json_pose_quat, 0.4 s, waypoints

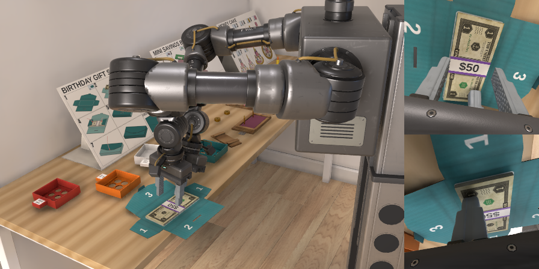R 452 37 22, 19 39 -90, -90 44 0, 0. L 459 112 55, 11 -5 -99, 90 -43 12, 57. Base. Camera 147 1102 736, 19 -88 -43, -98 -19 -4
{"right": {"position": [0.452, 0.037, 0.022], "rotation": [0.189, -0.518, 0.826, 0.116], "gripper": 0.000}, "left": {"position": [0.459, 0.112, 0.055], "rotation": [0.052, 0.844, 0.532, 0.032], "gripper": 0.057}, "base": [0.000, 0.000, 0.000]}

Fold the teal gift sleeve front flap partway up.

{"right": {"position": [0.452, 0.037, 0.012], "rotation": [0.185, -0.518, 0.827, 0.115]}, "left": {"position": [0.387, 0.153, 0.037], "rotation": [0.088, 0.841, 0.531, 0.054], "gripper": 0.064}}
